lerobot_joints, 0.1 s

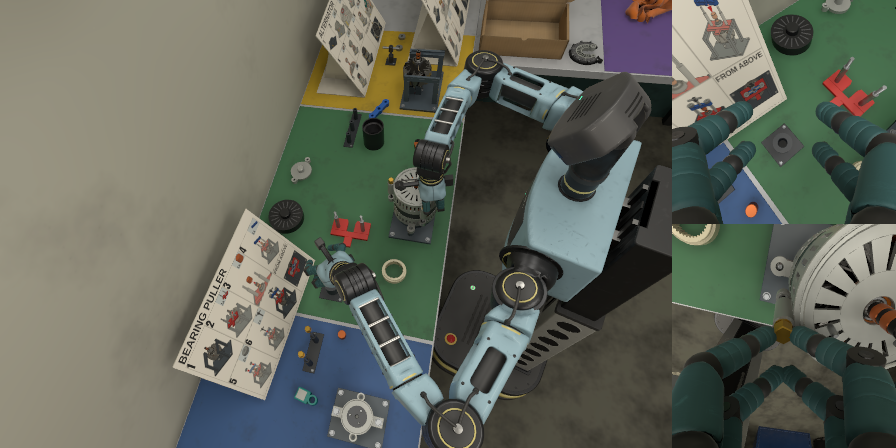R joints 90 18 -86 112 -84 96 -27, 333 1 175, -8 -4 -100, 51 -86 0, 9, tips 19 -13 131, 19 12 130, -19 5 131, -19 -6 131. L joints 81 91 -76 126 -95 53 -77, 494 299 236, 61 -28 -74, -42 -91 0, 47, tips 19 32 131, 19 -32 131, -19 -32 131, -19 32 131. Torso joints 707. Base. Camera 168 585 1198, 32 -36 -88, -87 -48 -12
{"right_j1.pos": 89.6, "right_j2.pos": 18.3, "right_j3.pos": -85.8, "right_j4.pos": 112.1, "right_j5.pos": -84.4, "right_j6.pos": 96.1, "right_j7.pos": -26.5, "right_grip.pos": 8, "right_thumb_x.pos": 18.6, "right_thumb_y.pos": -12.9, "right_thumb_z.pos": 130.6, "right_index_x.pos": 18.6, "right_index_y.pos": 12.0, "right_index_z.pos": 130.3, "right_middle_x.pos": -18.6, "right_middle_y.pos": 4.6, "right_middle_z.pos": 130.7, "right_ring_x.pos": -18.6, "right_ring_y.pos": -6.5, "right_ring_z.pos": 130.7, "left_j1.pos": 80.7, "left_j2.pos": 91.2, "left_j3.pos": -75.5, "left_j4.pos": 126.0, "left_j5.pos": -95.3, "left_j6.pos": 52.6, "left_j7.pos": -77.5, "left_grip.pos": 42, "left_thumb_x.pos": 18.7, "left_thumb_y.pos": 31.9, "left_thumb_z.pos": 131.3, "left_index_x.pos": 18.6, "left_index_y.pos": -31.6, "left_index_z.pos": 131.1, "left_middle_x.pos": -18.6, "left_middle_y.pos": -32.0, "left_middle_z.pos": 131.1, "left_ring_x.pos": -18.6, "left_ring_y.pos": 32.2, "left_ring_z.pos": 131.0, "t1.pos": 707.4, "forward.pos": 0.0, "left.pos": 0.0, "turn_left.pos": 0.0}

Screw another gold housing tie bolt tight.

{"right_j1.pos": 89.5, "right_j2.pos": 18.2, "right_j3.pos": -85.8, "right_j4.pos": 111.7, "right_j5.pos": -83.9, "right_j6.pos": 94.0, "right_j7.pos": -1.4, "right_grip.pos": 0, "right_thumb_x.pos": 18.6, "right_thumb_y.pos": 1.4, "right_thumb_z.pos": 123.9, "right_index_x.pos": 18.6, "right_index_y.pos": -11.0, "right_index_z.pos": 118.3, "right_middle_x.pos": -18.6, "right_middle_y.pos": -17.6, "right_middle_z.pos": 117.0, "right_ring_x.pos": -18.6, "right_ring_y.pos": 15.0, "right_ring_z.pos": 118.0, "left_j1.pos": 80.7, "left_j2.pos": 91.1, "left_j3.pos": -75.6, "left_j4.pos": 125.9, "left_j5.pos": -95.2, "left_j6.pos": 52.6, "left_j7.pos": -77.5, "left_grip.pos": 42, "left_thumb_x.pos": 18.7, "left_thumb_y.pos": 31.6, "left_thumb_z.pos": 131.6, "left_index_x.pos": 18.6, "left_index_y.pos": -31.8, "left_index_z.pos": 131.2, "left_middle_x.pos": -18.6, "left_middle_y.pos": -32.3, "left_middle_z.pos": 131.4, "left_ring_x.pos": -18.6, "left_ring_y.pos": 32.5, "left_ring_z.pos": 131.3, "t1.pos": 707.5, "forward.pos": 0.0, "left.pos": 0.0, "turn_left.pos": 0.0}
